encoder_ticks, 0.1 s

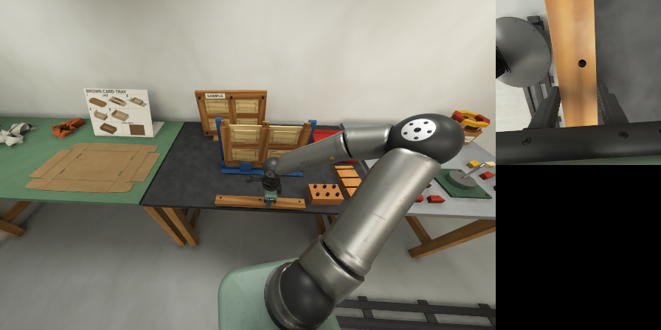R joints 61 44 71 137 116 -47 -21, 383 -14 53, 0 -1 -100, 98 -21 0, 45. Torso joints 514. Base. Head -9 47. Camera 11 137 706, 67 -11 -73, -16 -99 0
2747,2548,2852,3604,3367,1510,1809,45,514,0,0,2048,1945,2582

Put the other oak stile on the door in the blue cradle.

2763,2524,2923,3571,3431,1425,1736,34,514,0,0,2048,1944,2582
